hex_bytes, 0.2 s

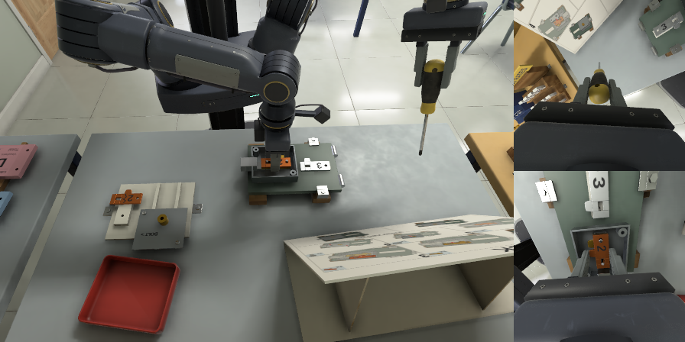R 33 525 408, 0 100 0, 2 0 -100, 36. L 323 342 449, 16 92 -35, -75 34 56, 33. Base. Camera 582, -1 82 58, 100 2 0

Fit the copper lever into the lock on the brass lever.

800800800800800800883800800800800800800C92800800800
